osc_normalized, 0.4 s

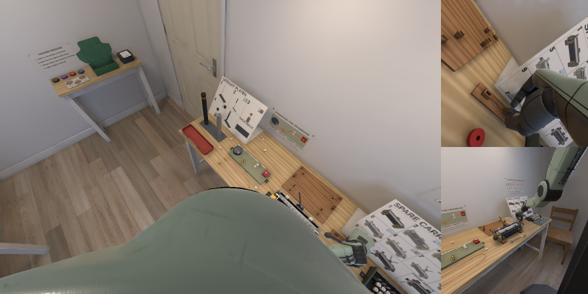R 236 -627 37, -21 -30 -93, 71 -70 6, 10, tips 20 36 148, 21 77 150, 8 52 90, -13 49 80. Base. Camera 99 10 1001, 54 8 -84, 15 -99 0

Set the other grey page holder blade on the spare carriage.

[0.000, 0.000, 0.000, 0.000, 0.000, 0.000, 0.96, 0.000, 0.032, 0.000, 0.001, -0.036, 0.001, 0.000, 0.000, 0.000, 0.000, 0.000, 0.000, 0.000, 0.000, 0.000]
